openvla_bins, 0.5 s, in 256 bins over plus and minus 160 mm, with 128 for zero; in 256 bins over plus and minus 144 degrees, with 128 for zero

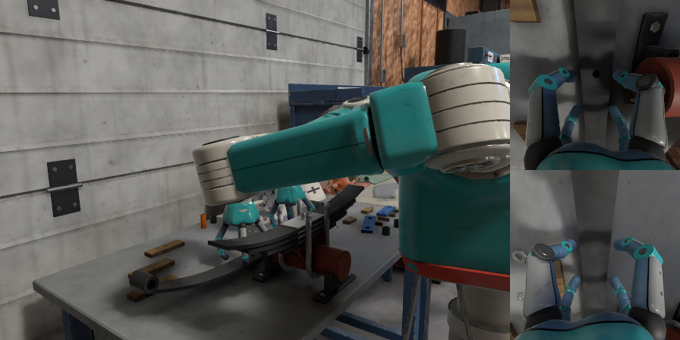R 105 149 1061, 14 94 30, 12 29 -95, 73, tips 0 -43 123, 43 0 123, 0 43 123, -43 0 123. L -27 194 907, 6 99 15, 99 -8 9, 70, tips 0 42 123, 41 0 123, 0 -41 123, -41 0 123. Base. Camera 381, -3 -98 -17

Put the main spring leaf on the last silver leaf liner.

130 139 132 128 128 128 148 128 128 128 128 128 128 128 128 128 128 128 128 129 141 130 129 128 129 154 128 129 128 129 128 128 128 127 128 127 128 128 128 128 128
